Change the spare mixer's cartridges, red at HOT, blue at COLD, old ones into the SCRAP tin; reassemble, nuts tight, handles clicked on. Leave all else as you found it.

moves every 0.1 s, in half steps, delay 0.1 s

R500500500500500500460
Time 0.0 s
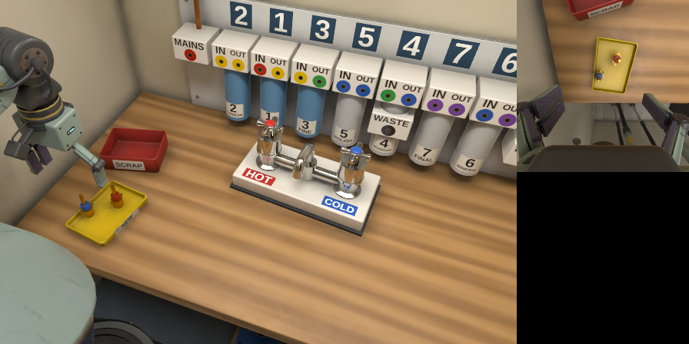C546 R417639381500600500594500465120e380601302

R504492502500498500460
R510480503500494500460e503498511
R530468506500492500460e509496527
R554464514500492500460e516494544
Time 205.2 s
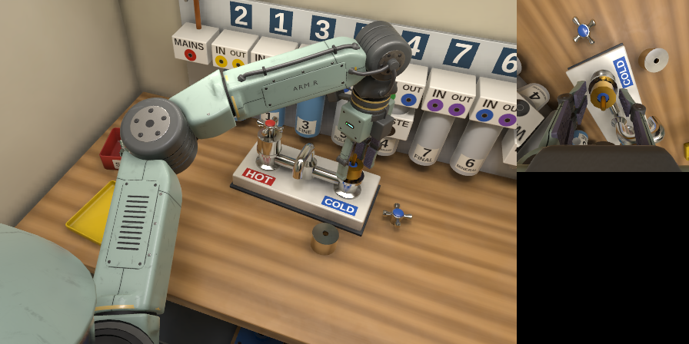C546 R549643392500600500431500427054e466603367

R498500499500376500500e497474489
R500500500500376500500
R500498500500374500500e502492496
R500500500501376498500
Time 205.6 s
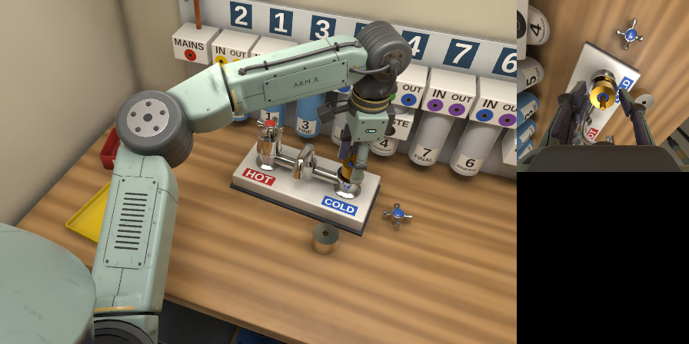C546 R549643392499600500513500401054e465599365

R500500500501374498500
R500500500500376500500e500502500
R500498500500376500500
R500500500500378500500e501504503
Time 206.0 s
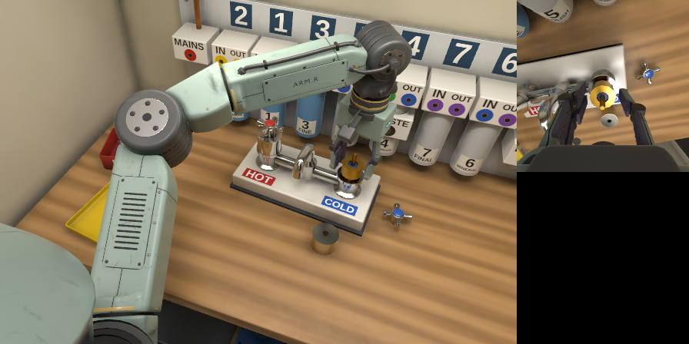C546 R549643392500600500586500449054e465598364

R500498500500374500500
R500500500500376500500
R500500500500382500460e499504502
R500500500501408498460
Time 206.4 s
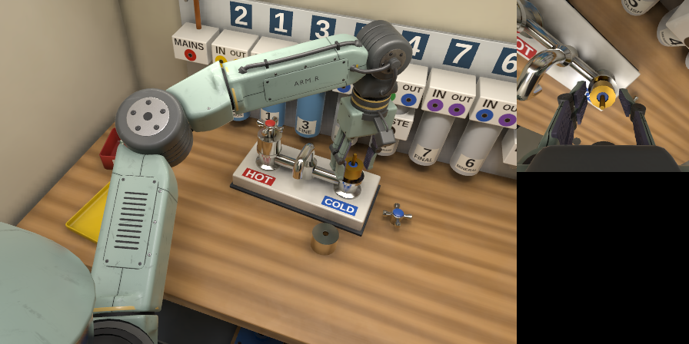C546 R549642392500600500590500544053e465598364

R500502500501450498460
R500500500500522500460
R500500500499584502460
R500500500500616500500e504522509
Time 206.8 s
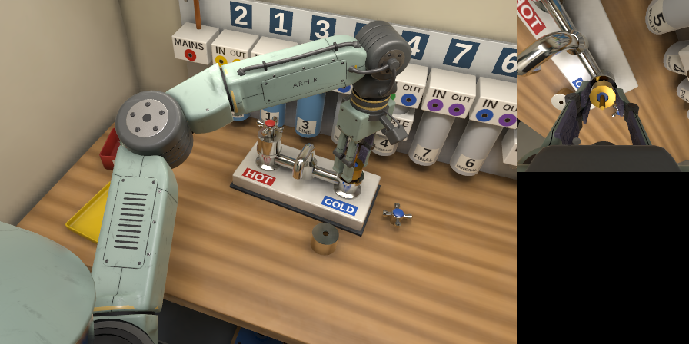C546 R549643392500600500587500549039e465599365

R500500500500624500500
R500500500500624500500e504518506
R500500500500622500500
R500500500500622500500e504516506
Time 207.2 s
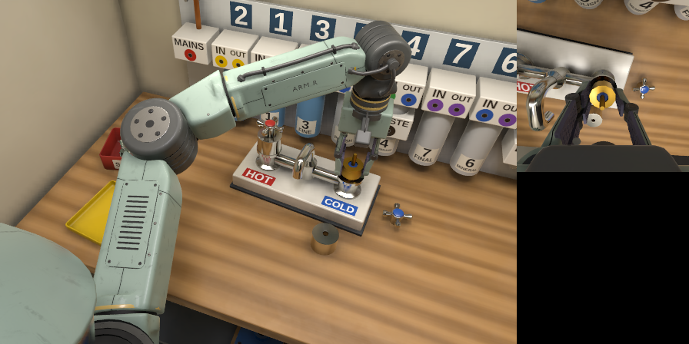C546 R549643392500600500593500463039e466604367

R500500500500622500500
R500500500500624500500e508514506
R500500500500622500500
R502502501500624500500e504512505
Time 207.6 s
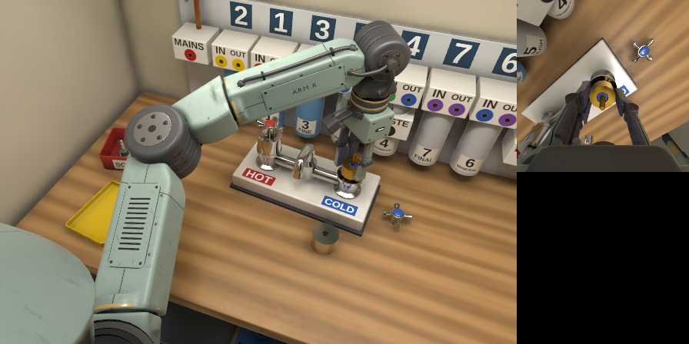C546 R549643392500600500531500405039e466608368

R502506501500624500500e498496499
R502508501500624500500e496496498
R502510501500622500500e499508502
R502510501500626500500e499506502
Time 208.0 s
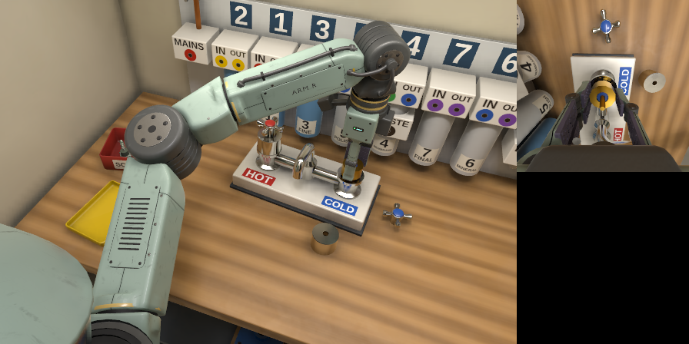C546 R549643392500600500447500415039e466608368

R502510501500624500500e496496498
R502510501500624500500e500498500
R502510501500622500500e498514504
R502510501500622500500e499506502
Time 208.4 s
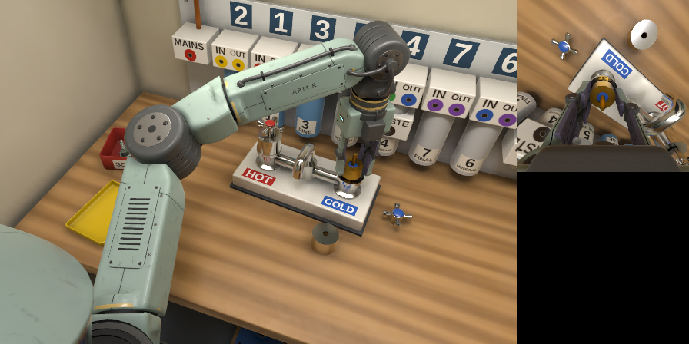C546 R549643392500600500401500488039e466608368

R503510499500624500500e496496498
R501510498500626500500e497500501
R501508498500618500500e500512504
R502508501500578500500e503512504
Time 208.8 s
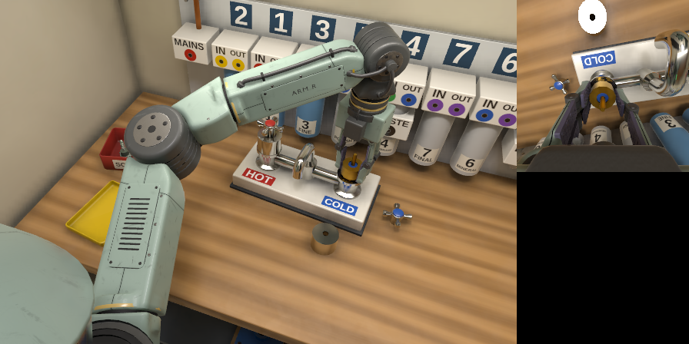C546 R549643392501600500426500567040e466608368

R501506498499534502500
hold
hold
R498506499500504500515
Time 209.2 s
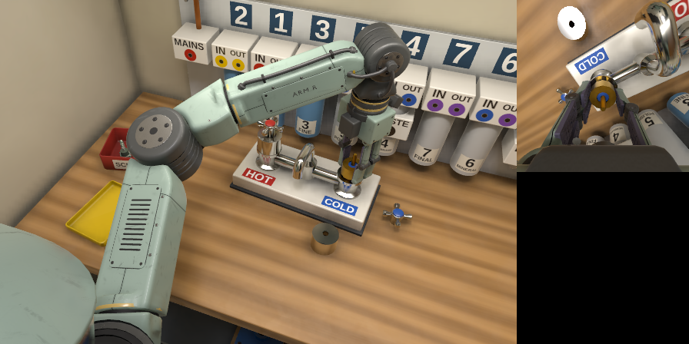C546 R550643393500600500443500582039e466610369

hold
hold
hold
hold
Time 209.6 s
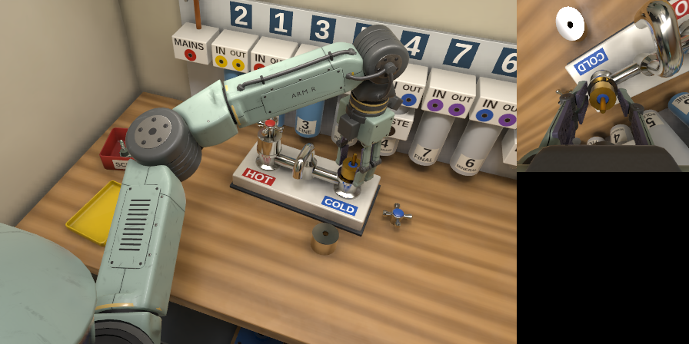C546 R549644392500600500444500583054e466610369

hold
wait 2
R500484500
R500466500
R501444498
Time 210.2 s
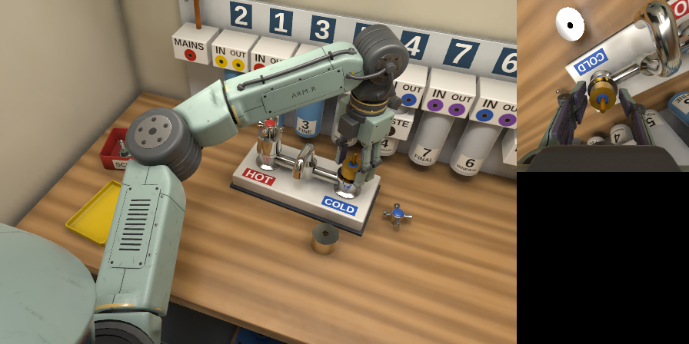C546 R549643393500600500444500583054e466609369

R501434498
R498440495500502500500e513468488
R494456486499506502512e501472489
R481476463499508502500e478484495
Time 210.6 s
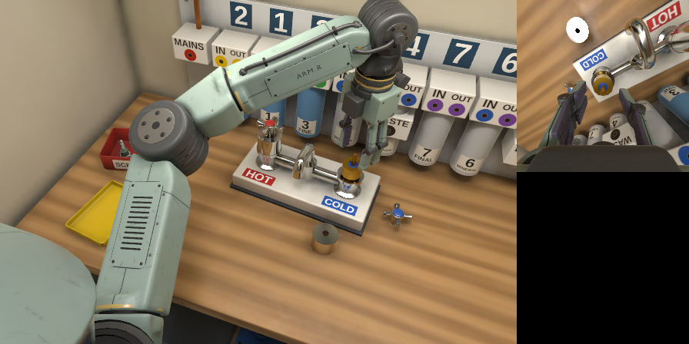C546 R549631392501600500445500583054e469604367

R469494442500510500500e454498501
R459516425500510500500e439510505
R455536416500512500500e436520508
R458560420497512501500e439532509
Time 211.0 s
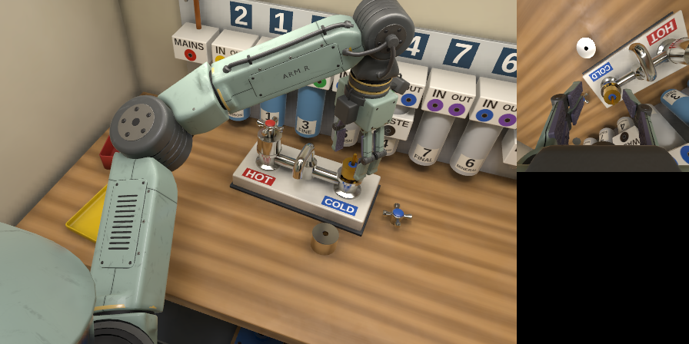C546 R544629381500600501451500587066e461602366

R465576433497512501500e445542510
R475584452497510501500e456536507
R483582467498510499500e462514499
R489566481e474506498
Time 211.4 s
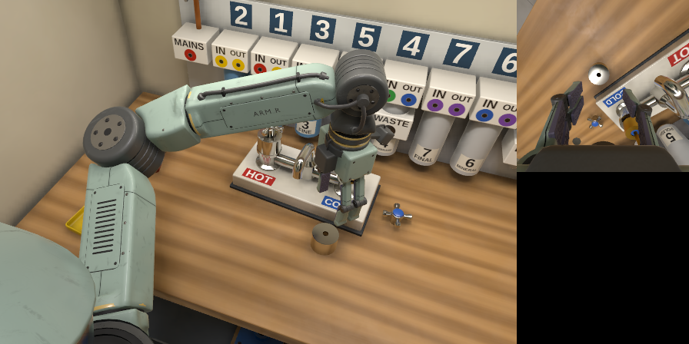C546 R536643367500600501458500591066e450609368

R495542493e488508501
R499528497
R500516500
R500506500
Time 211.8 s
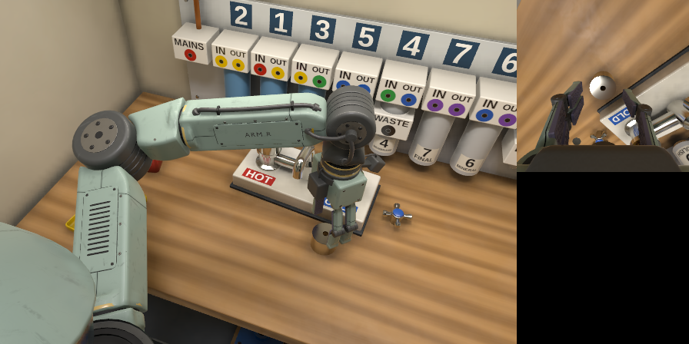C546 R535654365500600500461500592066e446611368

R500502500
hold
hold
R500510500
R500522500
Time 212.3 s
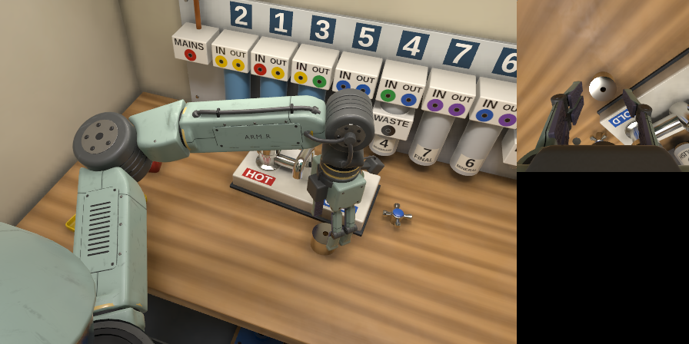C546 R535655365501600500460500592066e446611368

R500534500
R500538500
R498532499e497508501
R500522500e497506501
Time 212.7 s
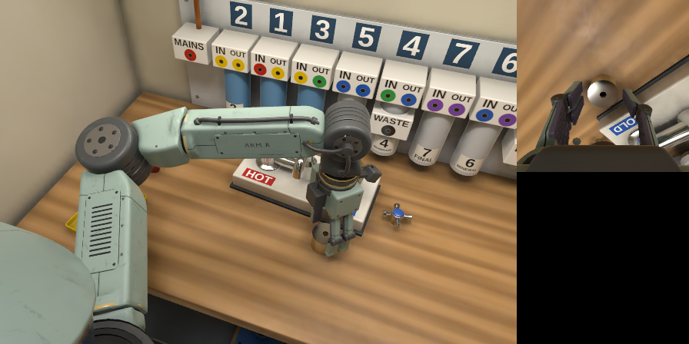C546 R535661365501600500460500592066e446615369

R500512500e500502500
R500510500
hold
hold
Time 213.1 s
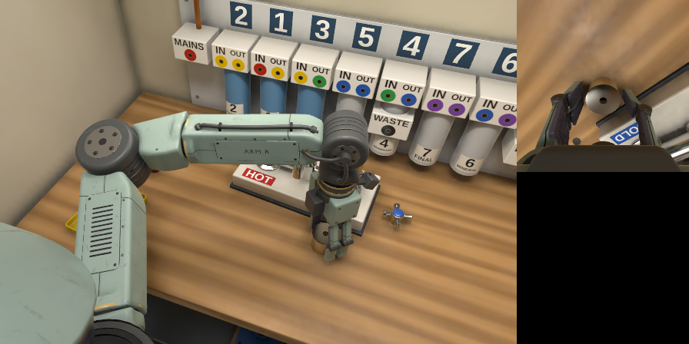C546 R535664365501600500460500592066e445616369

R500500500500500500460
R500500500500500500460
R500500500500500500460
R500500500500500500460
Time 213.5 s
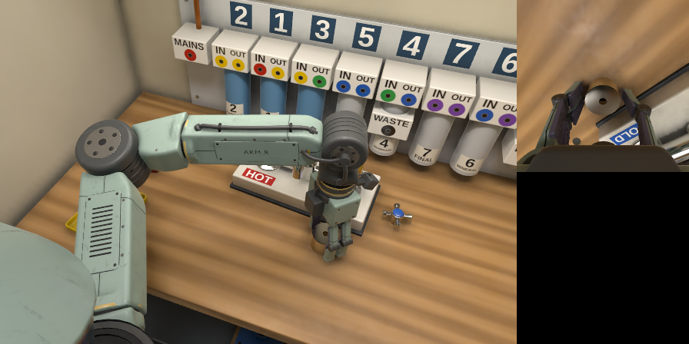C546 R535664365501600500460500592062e445616369

R500500500500500500460
R500500500500500500490
R500500500500500500490
R500500500500500500490
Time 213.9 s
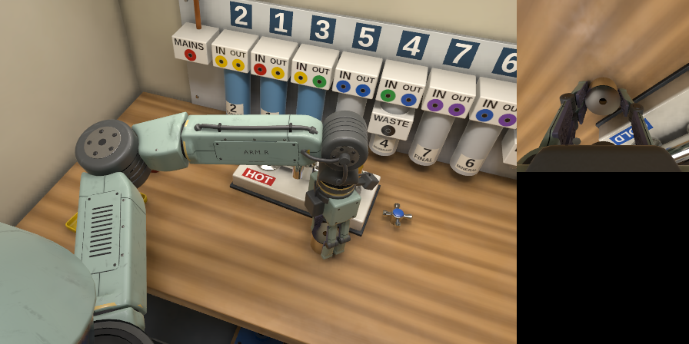C546 R535664365501600500460500592050e445616369

hold
hold
hold
hold
R500484500500498500500
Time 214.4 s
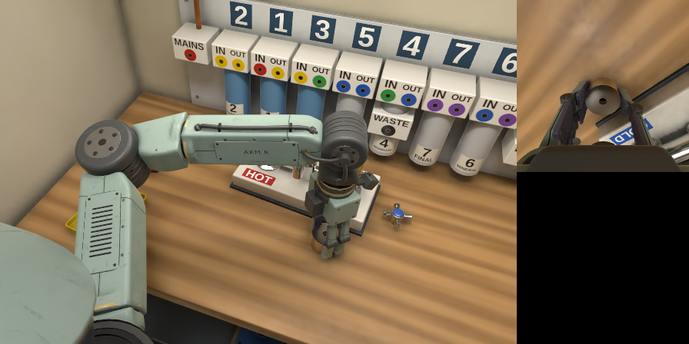C546 R535664365501600500460500592049e445616369

R500466500500496500500
R501442503500492500500
R505424507500486500500e513460491
R510408516499482502500e520446488
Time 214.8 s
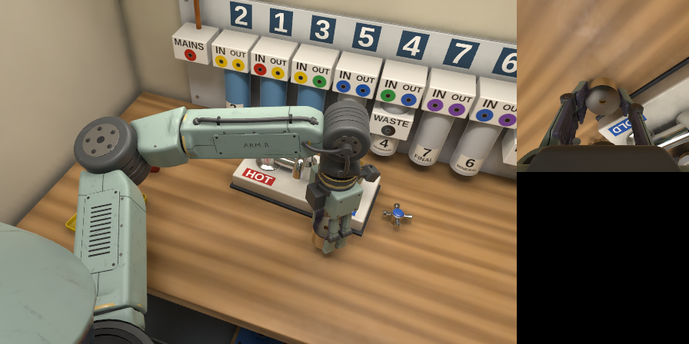C546 R535658365501600500458500591049e446613369

R514402525499482502500e528444485
R521404538500484500500e536450487
R526412549502484501500e542458488
R532426561502482501500e553464489
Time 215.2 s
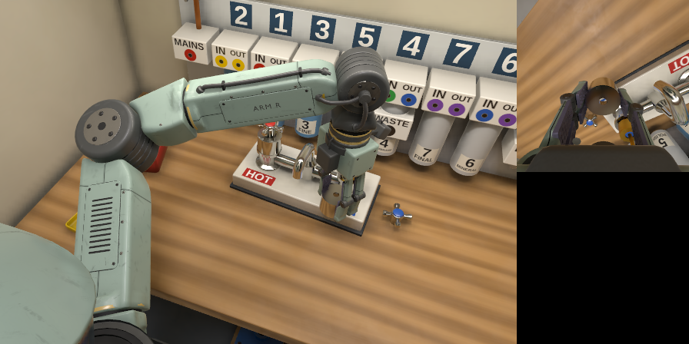C546 R538638370500600499447501585049e451603366

R536444570502482501500e557472489
R537468573503484499500e557484493
R534486569503484499500e554494496
R527500552e541502499
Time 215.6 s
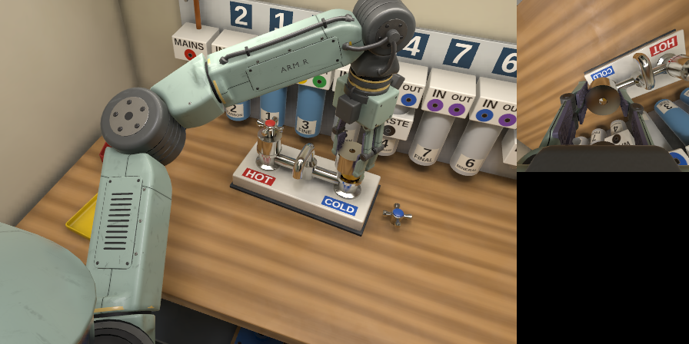C546 R545626384500600499437501577049e463597364

R519508534
R510512521
R505510512
hold
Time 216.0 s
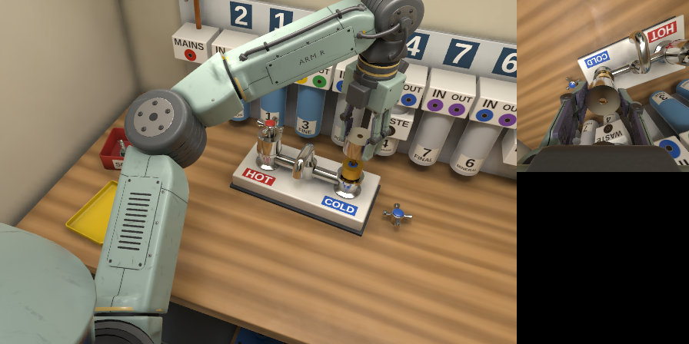C546 R549627392500600500433500575049e469598364

hold
hold
hold
R500514500
